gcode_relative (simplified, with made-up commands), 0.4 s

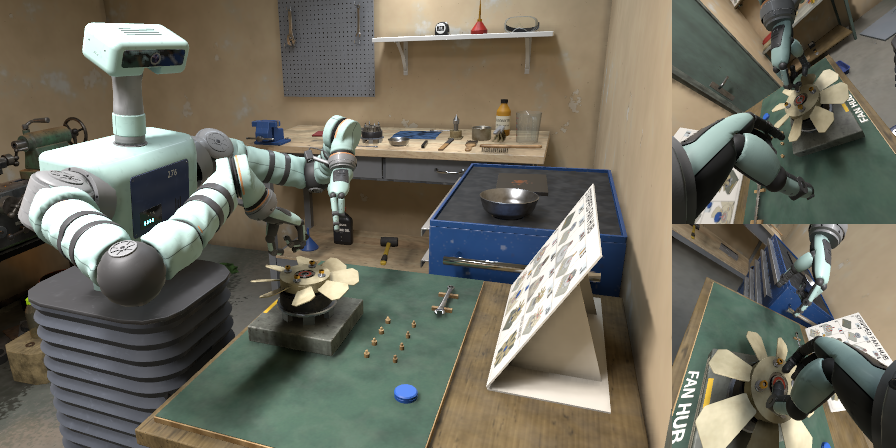R 398 -1 172, 1 0 -100, 63 77 0, 8, tips 14 24 90, 15 54 92, 5 36 62. L 435 164 193, -6 -3 -100, -41 91 0, 47, tips 12 1 105, 13 -79 106, 5 -37 62. Base. Camera 885 -912 583, -37 87 -32, 93 37 -4

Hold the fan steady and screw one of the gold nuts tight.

T1 G91 G1 X6.1 Y-6.8 Z1.2 A-0.1 B0.1 C15.6 S6.9
T1 M100 (thumb) 0.0 1.0 -0.3
T1 M100 (index) 0.1 1.3 0.1
T2 G91 G1 X9.0 Y-20.6 Z0.2 A-4.1 B9.2 C11.3 S30.2
T2 M100 (thumb) 0.1 -4.9 0.0
T2 M100 (index) 0.0 4.9 0.1
